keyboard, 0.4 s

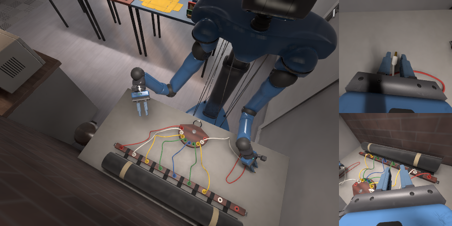R -155 775 365, 14 42 -89, -99 0 -16, 27. L 518 1035 106, 49 71 -51, -72 0 -70, 27. Base. Camera 1080, -1 90 43, 100 1 0

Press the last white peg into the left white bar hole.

L> a2 r7 w2
